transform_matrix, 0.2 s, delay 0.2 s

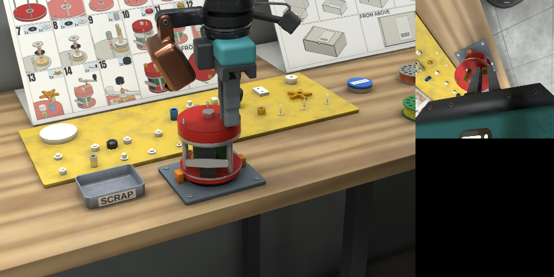R 544 298 119, 0 -1 -100, -87 49 0, 14. Base. Camera -62 898 515, 66 -60 -45, -69 -73 -3
matrix: -0.493 -0.870 -0.001 0.544 -0.870 0.493 -0.005 0.298 0.005 -0.002 -1.000 0.119; gripper: 0.014
base: 0.000 0.000 0.000

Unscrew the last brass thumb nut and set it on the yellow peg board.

matrix: 0.544 -0.839 -0.004 0.544 -0.839 -0.544 -0.007 0.299 0.003 0.007 -1.000 0.119; gripper: 0.009
